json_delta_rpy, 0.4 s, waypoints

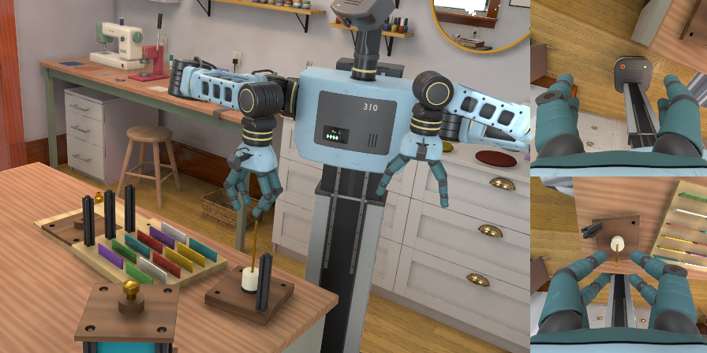R 502 -142 238, 2 0 -100, -25 -97 0, 29, tips 19 -22 131, 19 23 131, -19 22 131, -19 -22 131. L 370 170 277, 0 0 -100, 0 -100 0, 112, tips 19 66 131, 19 -66 131, -19 -66 131, -19 66 131. Base. Camera 1513 147 712, -90 -24 -36, -28 96 8

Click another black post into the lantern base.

{"right": {"position": {"x": -70.8, "y": -146.7, "z": 6.8}, "rotation": {"roll": 0.0, "pitch": 0.4, "yaw": -6.3}, "thumb": {"thumb_x": 0.0, "thumb_y": 0.1, "thumb_z": 0.0}, "index": {"index_x": 0.0, "index_y": -0.1, "index_z": 0.1}, "middle": {"middle_x": 0.0, "middle_y": -0.3, "middle_z": 0.3}, "ring": {"ring_x": 0.0, "ring_y": 0.1, "ring_z": 0.1}}, "left": {"position": {"x": -0.1, "y": -0.9, "z": 0.2}, "rotation": {"roll": 0.1, "pitch": -0.1, "yaw": 0.0}}, "base": {"forward": -0.2, "left": -0.1, "turn_left": 0.0}}
